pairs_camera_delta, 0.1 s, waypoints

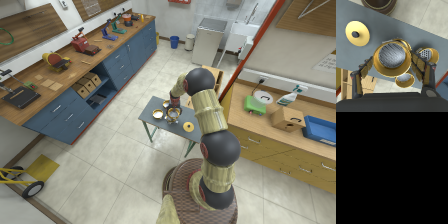R 55 14 1055, 0 54 84, -100 -3 3, 105. Camera 1025, 0 -54 -84

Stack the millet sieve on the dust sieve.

position x=-20 y=+5 z=+9 rotation rx=+0.1 ry=-0.2 rz=+0.1 grip=-10
